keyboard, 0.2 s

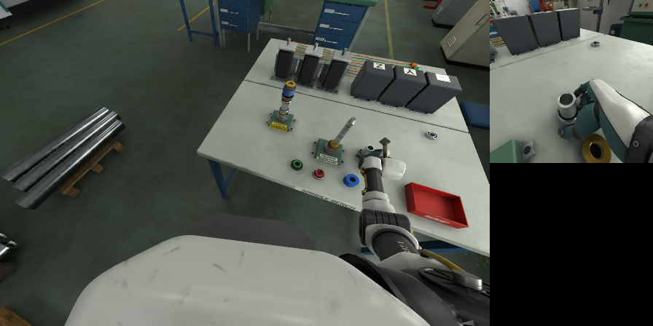R 599 681 453, -20 77 61, 95 0 32, 44, tips 15 6 124, 15 87 126, 6 43 73, -10 40 62, -22 40 58. Base. Camera 698, 0 86 51, 100 0 0

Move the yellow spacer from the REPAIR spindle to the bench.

> r1 x1 thumb -1 2 0 middle 0 0 1 ring 0 0 2
